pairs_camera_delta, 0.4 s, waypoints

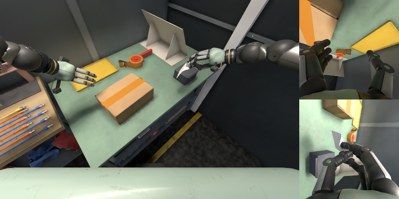R 210 -187 598, -79 -4 62, -45 -66 -61, 0, tips 0 1 141, 23 -11 139, 0 9 149, -23 -15 138. L -330 -106 593, 25 10 96, -94 -24 26, 92, tips 0 56 145, 23 -54 146, 0 -54 146, -23 -54 147. Base. Head 0 55. Camera 620, 0 -57 -82

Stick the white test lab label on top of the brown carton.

R: position x=-83 y=+17 z=-29 rotation rx=+0.0 ry=-8.7 rz=-14.4 thumb thumb_x=+0 thumb_y=+17 thumb_z=-10 index index_x=+0 index_y=-1 index_z=+0 middle middle_x=+0 middle_y=-36 middle_z=-22 ring ring_x=+0 ring_y=-2 ring_z=-1 | L: position x=-1 y=+0 z=+1 grip=+1 thumb thumb_x=+0 thumb_y=+1 thumb_z=+0 index index_x=+0 index_y=+0 index_z=+1 middle middle_x=+0 middle_y=+0 middle_z=+0 ring ring_x=+0 ring_y=+1 ring_z=+0 | base forward=+0 left=+0 turn_left=+0.0
